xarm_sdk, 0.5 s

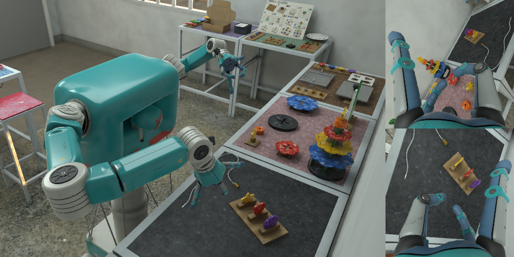R 491 -118 184, 15 45 -88, 92 -39 -5, 23, tips 0 -18 123, 93 0 111, 0 18 123, -93 0 111. L 284 394 291, 80 -52 -31, -55 -84 -1, 20, tips 0 17 111, 93 0 111, 0 -17 111, -93 0 111. Base. Camera 796 -757 817, -45 72 -53, 84 55 3
right.set_servo_cartesian([490.6, -118.0, 184.0, -177.0, -27.9, 65.5])
right.set_gripper_position(152)
right.move_thumb(0.0, -18.1, 123.0)
right.move_index(93.4, 0.0, 111.0)
right.move_middle(0.0, 17.9, 123.3)
right.move_ring(-93.5, 0.0, 111.0)
left.set_servo_cartesian([283.7, 394.2, 291.2, -177.8, -72.0, -35.3])
left.set_gripper_position(133)
left.move_thumb(0.0, 16.6, 111.3)
left.move_index(93.1, 0.0, 111.3)
left.move_middle(0.0, -16.5, 111.0)
left.move_ring(-93.1, 0.0, 111.3)
base.move(0.0, 0.0, 0.0)

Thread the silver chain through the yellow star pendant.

right.set_servo_cartesian([494.5, -132.7, 163.3, -180.4, -24.1, 62.4])
right.set_gripper_position(156)
right.move_thumb(0.0, -18.0, 122.9)
right.move_index(96.6, 0.0, 107.9)
right.move_middle(0.0, 18.3, 123.7)
right.move_ring(-96.6, 0.0, 107.9)
left.set_servo_cartesian([283.0, 393.9, 290.0, -177.7, -72.0, -35.4])
left.move_thumb(0.0, 16.5, 111.3)
left.move_index(96.9, 0.0, 107.3)
left.move_middle(0.0, -17.0, 111.3)
left.move_ring(-96.9, 0.0, 107.3)
base.move(-0.1, 0.0, 0.0)
